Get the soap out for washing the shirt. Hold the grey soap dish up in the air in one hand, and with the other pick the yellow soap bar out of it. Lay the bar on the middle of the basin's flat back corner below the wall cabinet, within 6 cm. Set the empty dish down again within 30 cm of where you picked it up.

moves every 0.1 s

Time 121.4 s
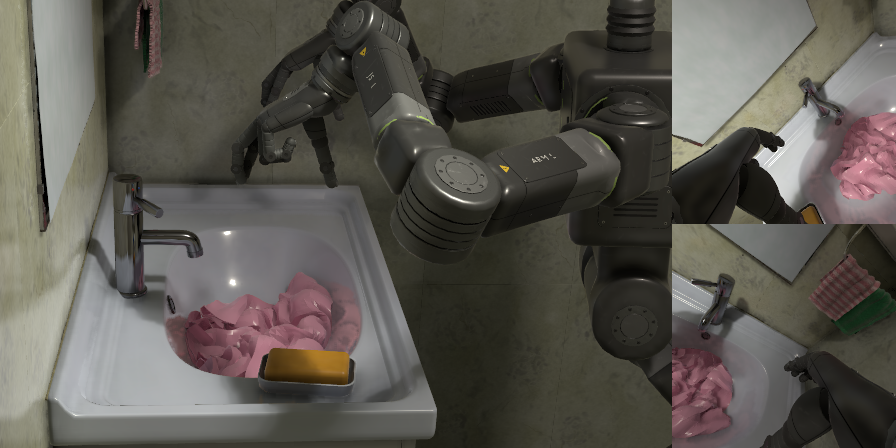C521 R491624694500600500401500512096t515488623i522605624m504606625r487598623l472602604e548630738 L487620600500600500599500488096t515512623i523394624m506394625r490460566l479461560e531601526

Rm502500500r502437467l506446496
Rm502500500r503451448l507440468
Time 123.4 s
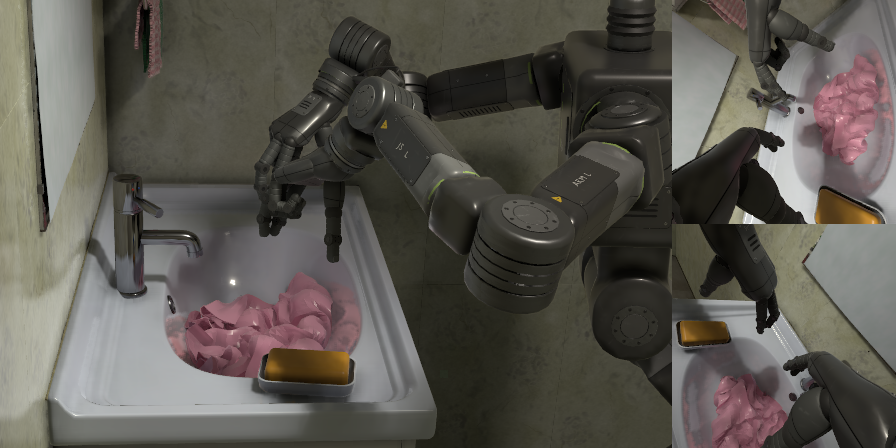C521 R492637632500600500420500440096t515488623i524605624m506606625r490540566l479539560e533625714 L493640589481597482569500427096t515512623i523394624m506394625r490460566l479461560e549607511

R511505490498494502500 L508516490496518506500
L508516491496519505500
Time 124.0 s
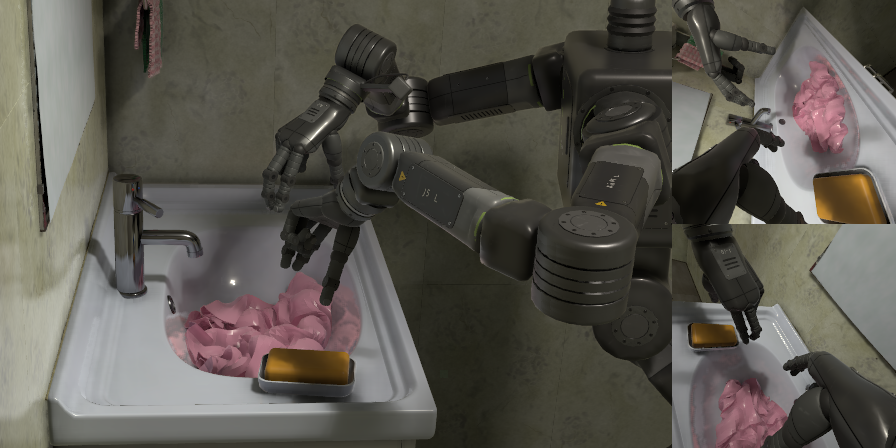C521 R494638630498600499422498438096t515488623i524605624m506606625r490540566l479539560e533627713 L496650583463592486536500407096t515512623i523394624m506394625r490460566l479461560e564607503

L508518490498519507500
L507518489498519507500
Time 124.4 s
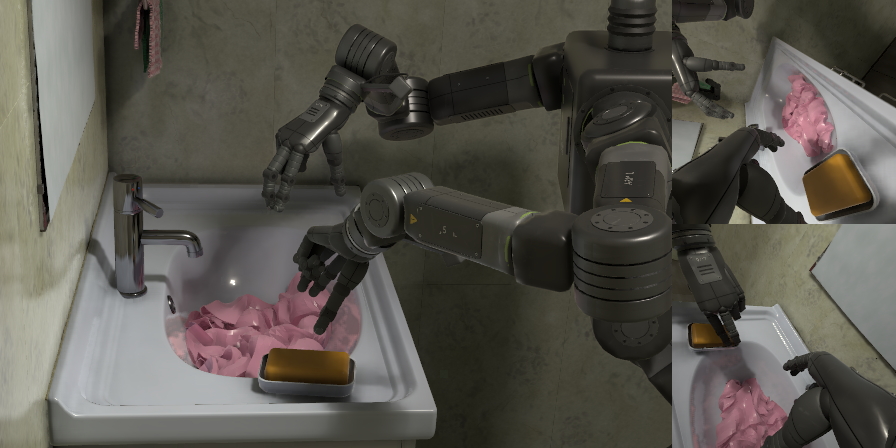C521 R494638630498600499422498438096t515488623i524605624m506606625r490540566l479539560e534627714 L498658578451587496510500400096t515512623i523394624m506394625r490460566l479461560e572604500

L507520490499517507500
L505517491500515506500
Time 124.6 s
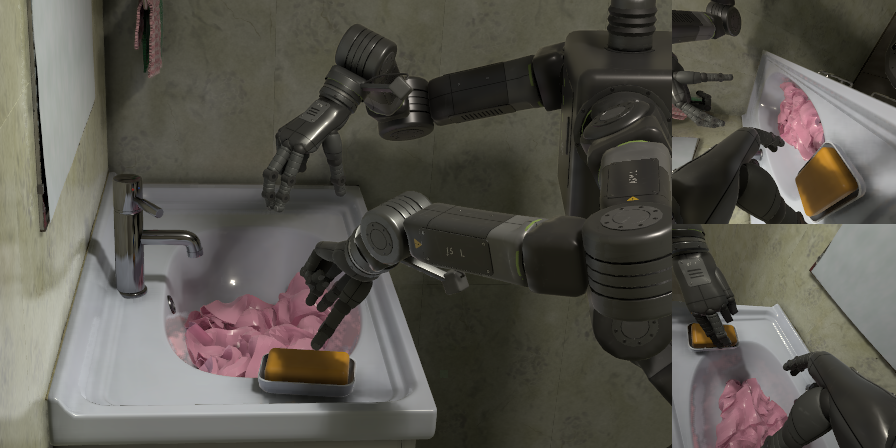C521 R494638630498600499422498438096t515488623i524605624m506606625r490540566l479539560e534627714 L500662576447585501498500400096t515512623i523394624m506394625r490460566l479461560e575603499

L504513494500512505500
L502508496500508503500
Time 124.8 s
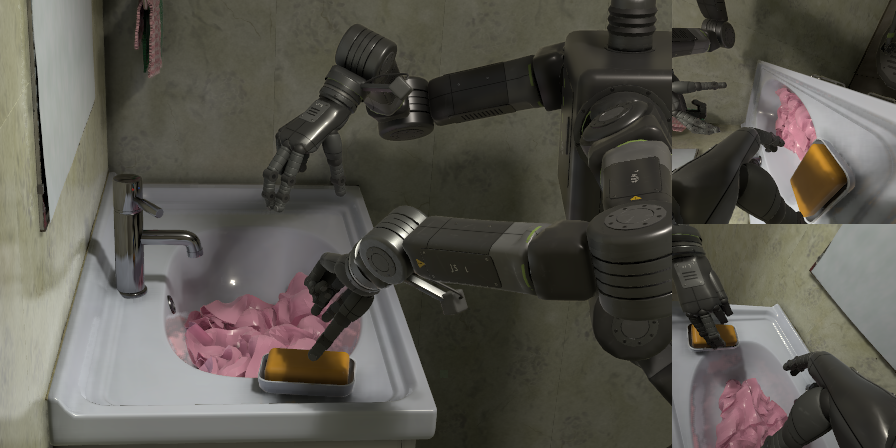C521 R494638630498600499422498438096t515488623i524605624m506606625r490540566l479539560e534627714 L500665575445583505491500400096t515512623i523394624m506394625r490460566l479461560e577603499

L502504499
hold
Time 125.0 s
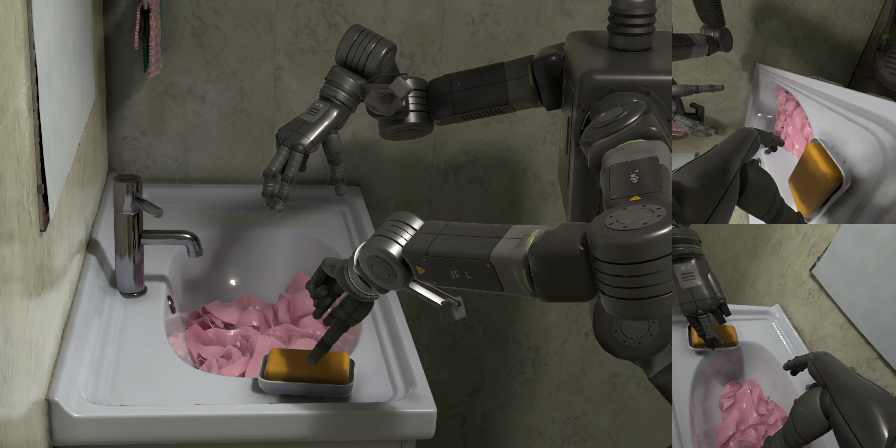C521 R494638630498600499422498438096t515488623i524605624m506606625r490540566l479539560e534627714 L500666575445583506489500401096t515512623i523394624m506394625r490460566l479461560e577603499

L501499501
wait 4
R501498501 L501498502
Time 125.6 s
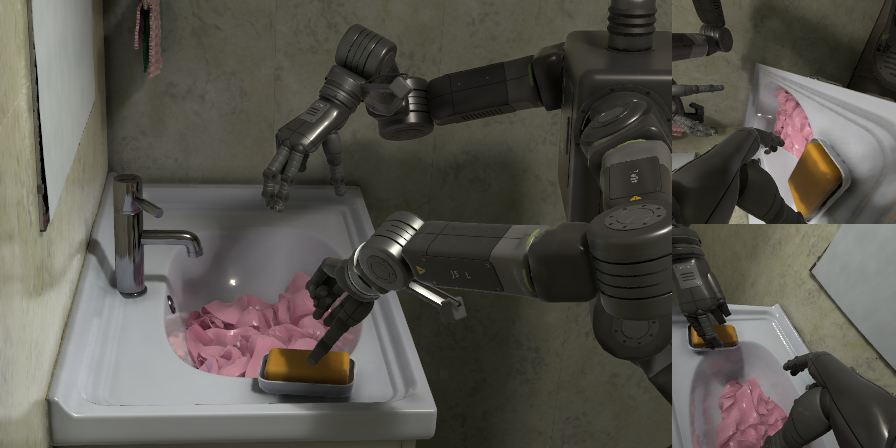C521 R494638630498600499422498438096t515488623i524605624m506606625r490540566l479539560e534627714 L500666575445583506489500401096t515512623i523394624m506394625r490460566l479461560e577603499

R502498502 L502498503
L502498502500501501500
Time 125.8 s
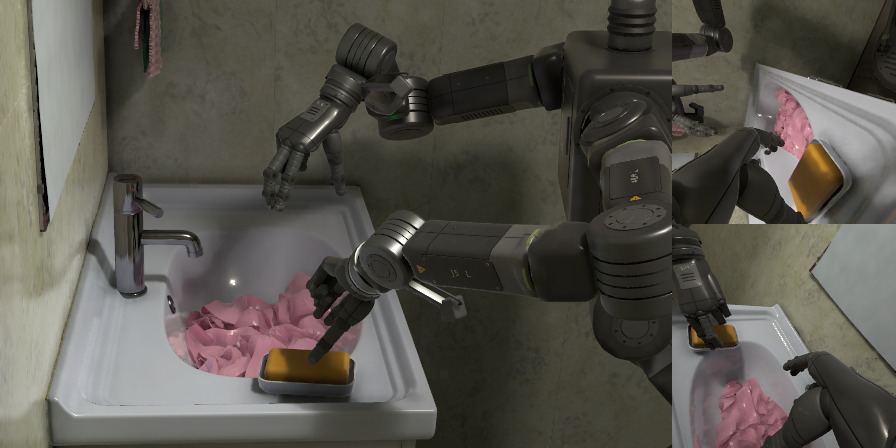C521 R495638631498600499422498438096t515488623i524605624m506606625r490540566l479539560e534627714 L500665575445583506489500401096t515512623i523394624m506394625r490460566l479461560e577603499

hold
L501499501500500500500
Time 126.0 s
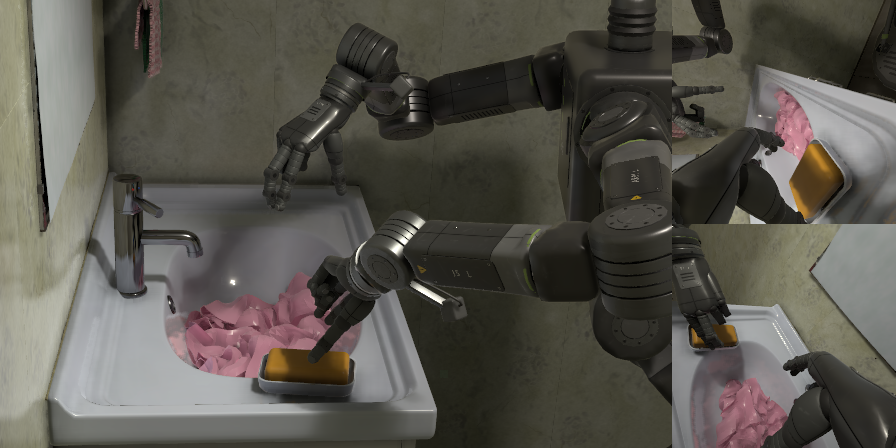C521 R495638631498600499422498438096t515488623i524605624m506606625r490540566l479539560e534627714 L500665575444583507488500401096t515512623i523394624m506394625r490460566l479461560e577603499

hold
Rt500503501i500494501m500497500 L501500501t500497501i500504501m500503500
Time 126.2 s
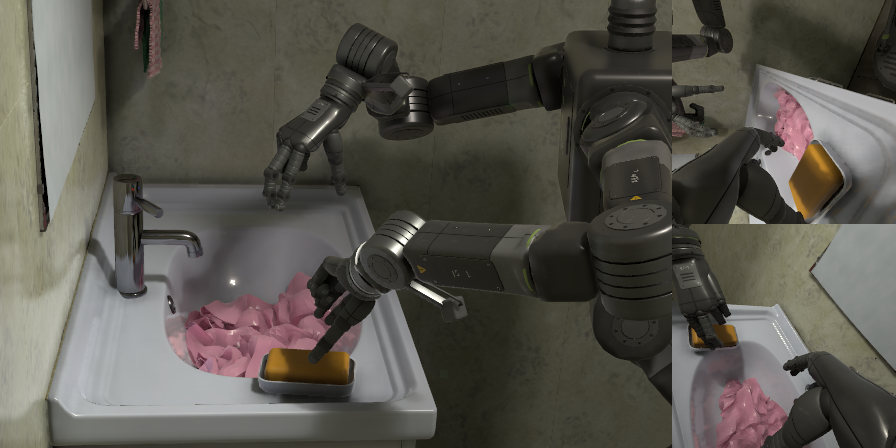C521 R495638631498600499422498438096t515488623i524605624m506606625r490540566l479539560e534627714 L500665575445583507488500401096t515512623i523395624m506394625r490460566l479461560e577603499

Rt500509501i500488501m500491500 L502503500500499500500t500496501i500505501m500502500
Rt500512501i500488500m500488500 L503509500500498500500t500487503i500509502m500507501r500499498l500499498
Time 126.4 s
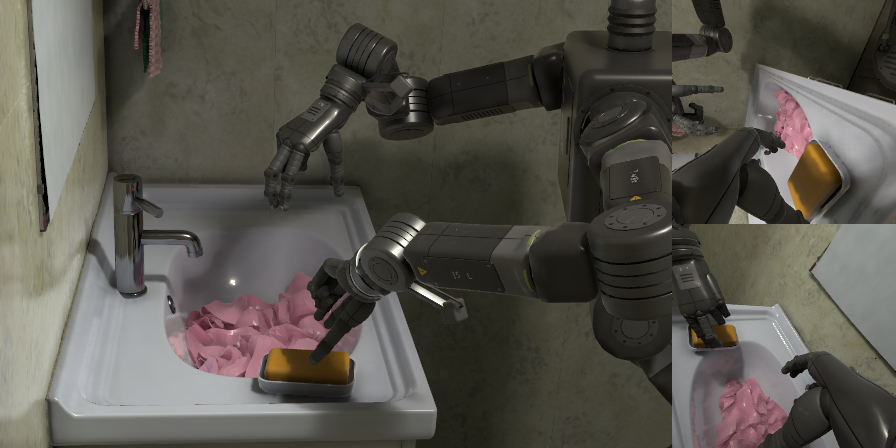C521 R495638631498600499422498438088t515494624i524595626m506600625r490540566l479539560e534627714 L501666575445583506489500401096t515509624i523399625m506396625r490460566l479461560e577603499

Rt500511500i500496500m500489500 L506517500500497500500t500497501i500501500m500501500r500499500l500499500
Rt500504500i500497500m500495500 L507522500500496500500t500502500i501498500m500501500r500500501
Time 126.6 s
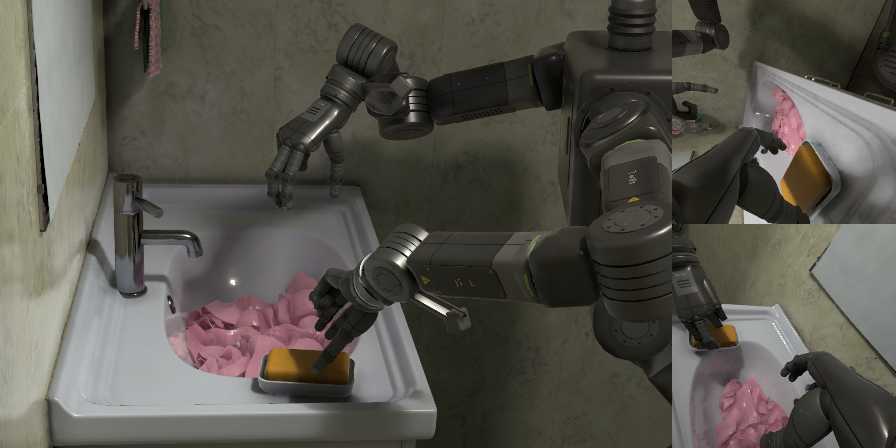C521 R495638631498600499422498438077t515501624i524593625m506593625r490540566l479539560e534627714 L502671575445583505492500400090t515505625i523401626m506398626r490459565l479460559e577603499

Rt500503500i500497500 L507521500l500500501
Rt500501500i500498500m500499500 L506518501500498500500t500499500i500503500m500503500
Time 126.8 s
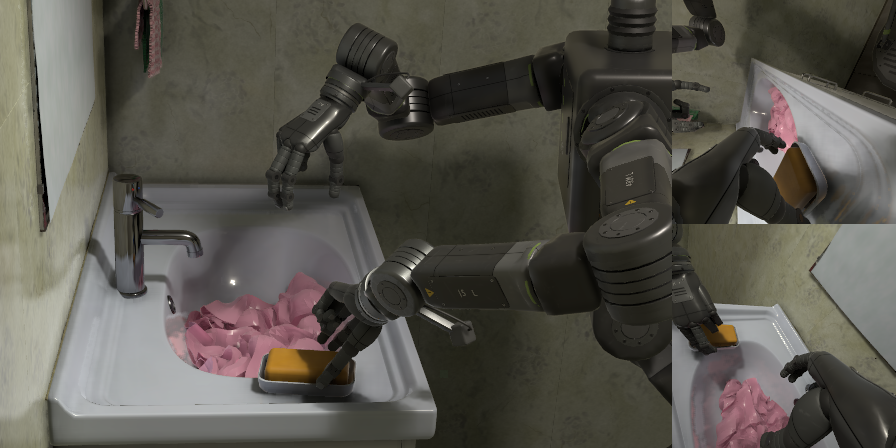C521 R495638631498600499422498438074t515502624i524590625m506592625r490540566l479539560e534627714 L503675575444583504493500400094t515507624i524399626m506398626r490460566l479460560e577604499

L504514501t500496500m500504500
L503510501t500496500i500503500m500504500
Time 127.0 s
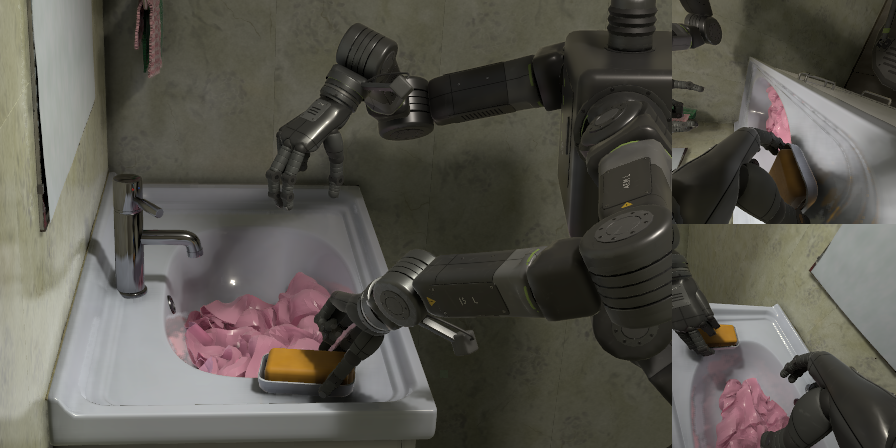C521 R495638631498600499422498438074t515502624i524591625m506592625r490540566l479539560e534627714 L504678575444583504494501400087t515504625i524403626m506401626r490460566l479461560e576605499

Rm500499500 L502505500t500497500i500503500m500504500
Lt500496500i500503500m500504500
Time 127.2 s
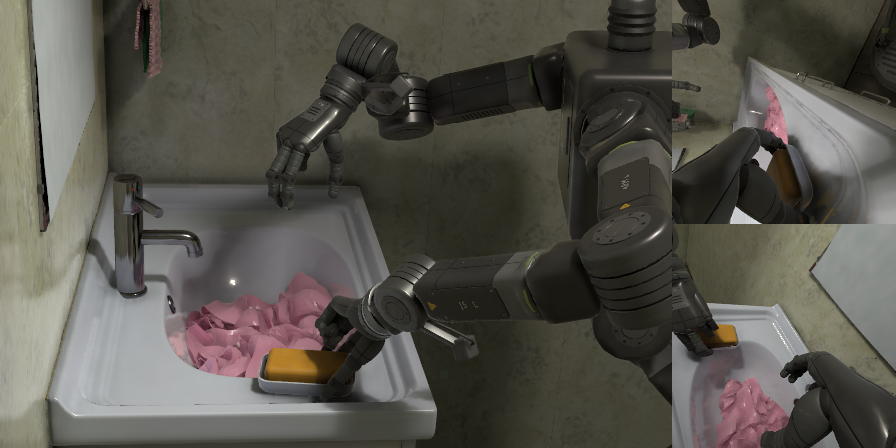C521 R495638631498600499422498438074t515502624i524591625m506591625r490540566l479539560e534627714 L504679574444583504494501400083t515503625i524405626m506404626r490460566l479461560e576605499

Lt500496500i500503500m500505500
Lt500499500i500503500m500505500
Li500499500m501500500
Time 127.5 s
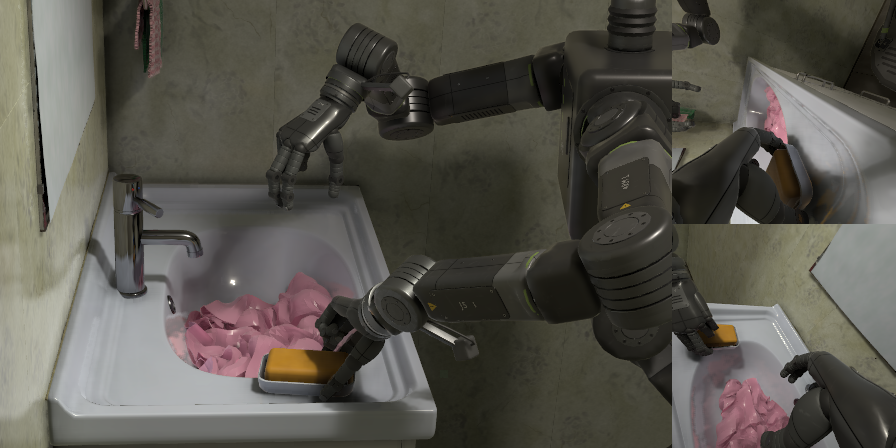C521 R495638631498600499422498438074t515502624i524591625m506591625r490540566l479539560e534627714 L504679574444583504494500400080t515501625i524407626m506406626r490460566l479461560e576605499

Lt500489501i500503501m500505500r500500498l500500499
Lt501477500i499509500m500510499r500500497l501500497
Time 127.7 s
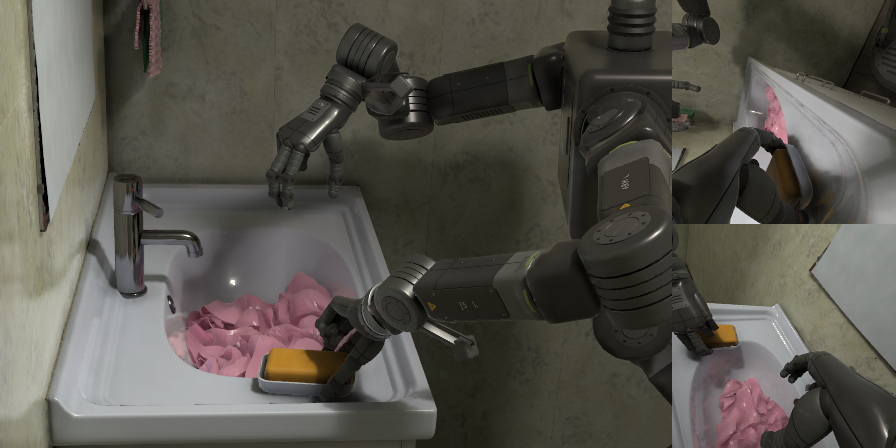C521 R495638631498600499422498438074t515502624i524591625m506591625r490540566l479539560e534627714 L504679574444583504494500400078t515500625i524406626m506406626r490460565l478461559e576605499

Lt501471499i499513501m500514499r500500497
Lr500500497l501500497
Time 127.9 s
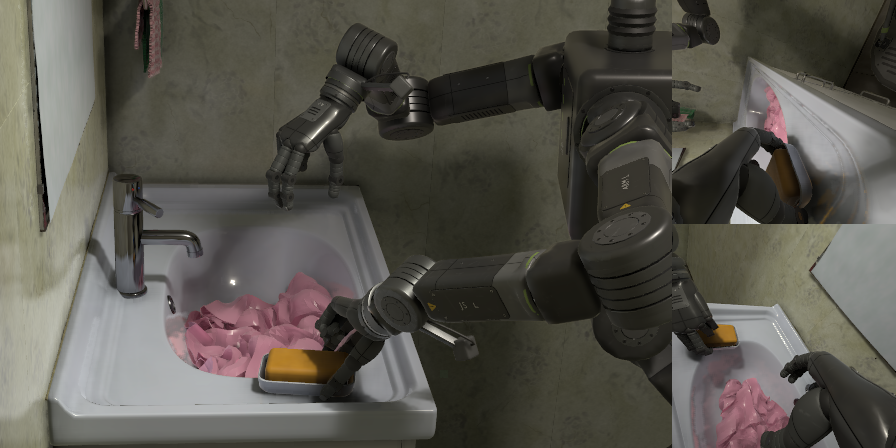C521 R495638631498600499422498438074t515502624i524591625m506591625r490540566l479539560e534627714 L504679574444583504494500400076t516498625i523407626m506406625r490460563l479460557e576605499

Lt501472498i500514500m500516498r500500497
Lr500500497l500500498
Lr500500497l500500498
hold
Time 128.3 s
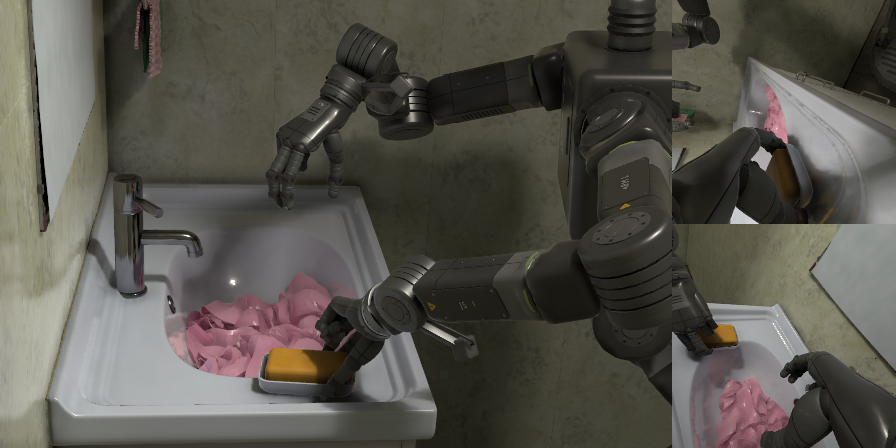C521 R495638631498600499422498438074t515502624i524591625m506591625r490540566l479539560e534627714 L504679574444583504494500400075t516498625i524409625m507407625r490460560l479460555e576605499

L500495501i499512501m499515499r500499497l500499498
L498491502
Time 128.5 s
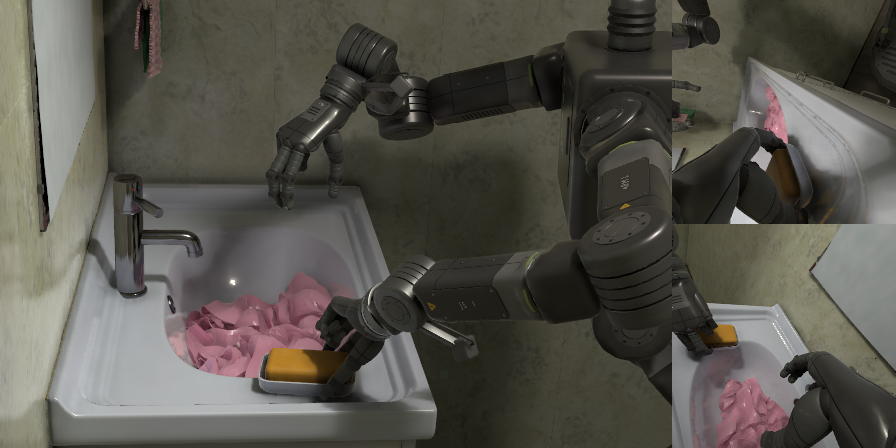C521 R495638631498600499422498438074t515502624i524591625m506591625r490540566l479539560e534627714 L504679574445583504494500400075t516498625i524408625m507407625r490460559l479460553e576605499

L493482502
L488472504500501500500r500499499l500499498
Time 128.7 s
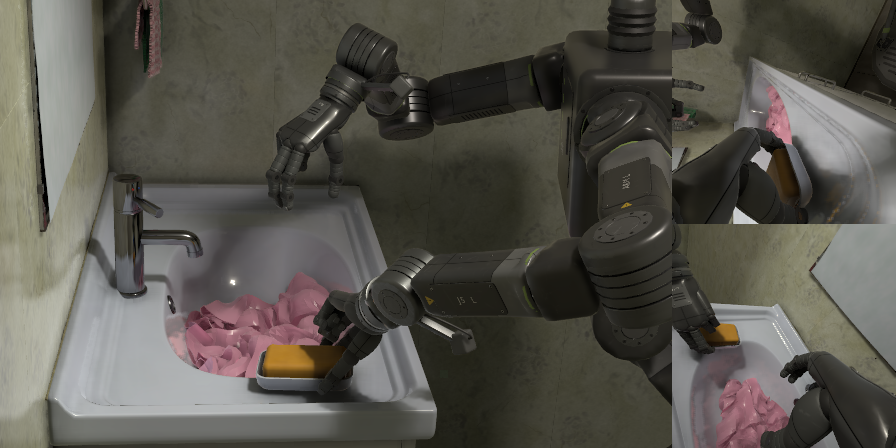C521 R495638631498600499422498438074t515502624i524591625m506591625r490540566l479539560e534627714 L502676575445583504494500400075t516498625i524408626m507407625r490459557l478459553e576605499

L489468511500506500500
L494470522500512500500
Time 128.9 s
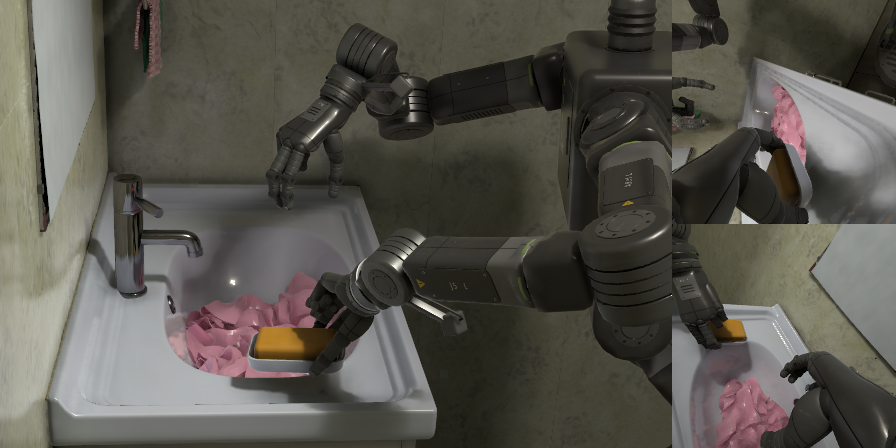C521 R495638631498600499422498438074t515502624i524591625m506591625r490540566l479539560e534627714 L500670576445583505491500400075t516498625i524408626m506407625r490459557l478459551e575605500

L499477530500517501500t499472498r499499499
L502482533500519501500
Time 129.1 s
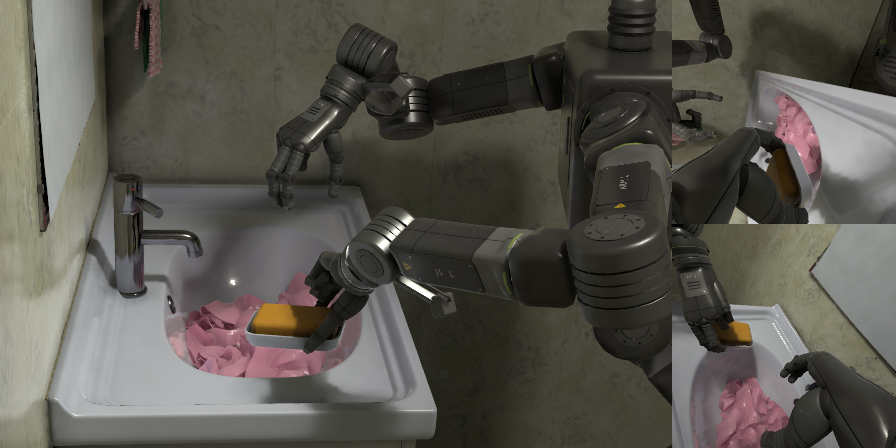C521 R495638631498600499422498438074t515502624i524591625m506591625r490540566l479539560e534627714 L499665582446583512480500402075t516498625i524408626m506407625r490458556l478459551e571607501

L505487534500520500500e474511510
L506489535500520500500e472511512
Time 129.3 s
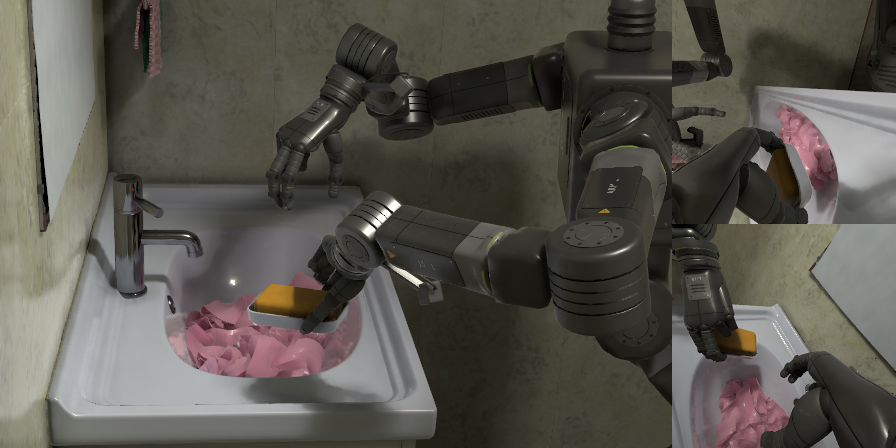C521 R495638631498600499422498438074t515502624i524591625m506591625r490540566l479539560e534627714 L500662589448583519466500406075t516498625i524408626m506407625r490458556l478459551e566609503

L506490535500520501500e470510515
L507491534500520501500
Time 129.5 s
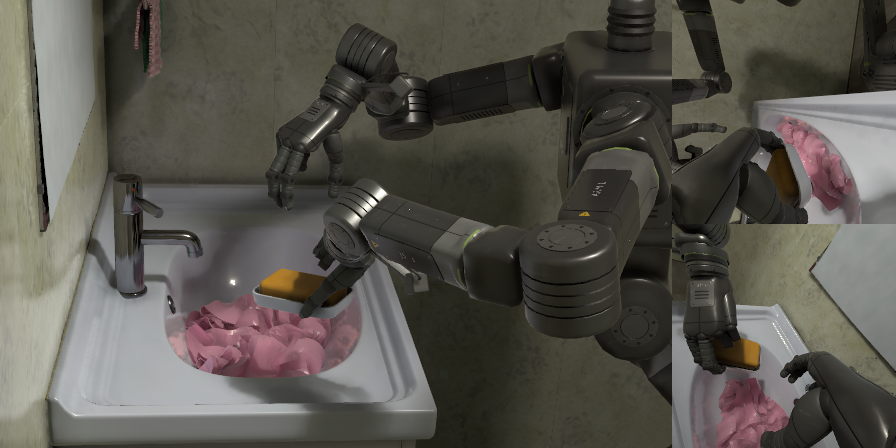C521 R495638631498600499422498438074t515502624i524591625m506591625r490540566l479539560e534627714 L501661596451583526453500412075t516498625i524408626m506407625r490458556l478459551e560611505

L507491534500520500500
L507492534500519500500
